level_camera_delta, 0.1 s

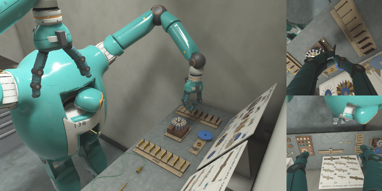R -217 224 493, 0 100 0, 61 -1 79, 126, tips 0 -75 146, 12 74 147, -12 74 147. L 222 540 845, -3 100 -2, 98 3 21, 0, tips 0 6 145, 12 -7 146, -12 -7 146. Base. Camera 660, -1 48 87, 100 2 0

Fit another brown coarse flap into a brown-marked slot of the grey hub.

R500500500 L489501456500457503500t500469479i500525485m500524486 B500500500
